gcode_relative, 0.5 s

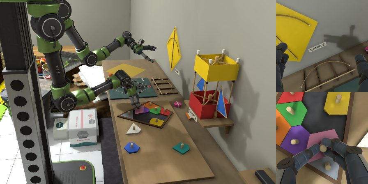R 530 -28 91, 36 -14 -92, -34 -94 1, 3, tips 0 -11 144, 12 8 147, -12 9 146. L 708 376 283, 92 -17 -34, -30 -88 -36, 126, tips 0 75 145, 12 -74 147, -12 -74 147. Base. Camera 264 -1363 866, 17 88 -45, 98 -18 3

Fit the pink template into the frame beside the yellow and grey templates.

T1 G91 G1 X14.1 Y-35.1 Z1.0 A-2.6 B0.4 C38.9 S0.0
